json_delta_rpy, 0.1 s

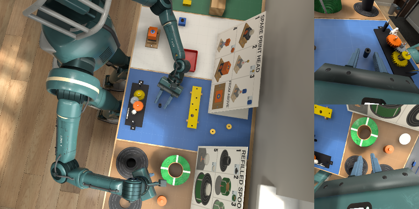R 379 -488 172, 29 17 -94, 50 -87 0, 24. L 359 -141 26, -33 -77 -55, -92 39 1, 40. Base. Camera 382 -445 1368, -3 22 -98, 99 16 1

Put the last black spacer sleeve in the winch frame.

{"left": {"position": {"x": -0.3, "y": -1.7, "z": 1.0}, "rotation": {"roll": 2.8, "pitch": -0.5, "yaw": 2.2}}}
